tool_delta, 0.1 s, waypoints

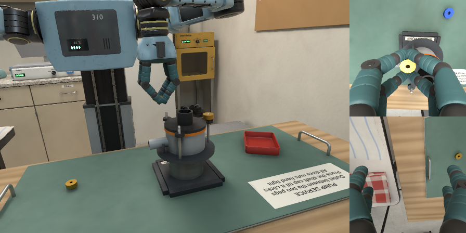R -459 79 424, 0 100 0, 99 0 17, 112, tips 19 -66 131, 19 66 131, -19 66 131, -19 -66 131. L -41 127 516, 1 100 0, 95 0 31, 0, tips 19 4 130, 19 -6 131, -19 -5 131, -19 5 131. Base. Camera 322, -1 33 94, 100 4 0

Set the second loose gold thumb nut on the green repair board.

R500500501 L516452510501500585500t500489495i500518491m500516492r500484491 B500500500
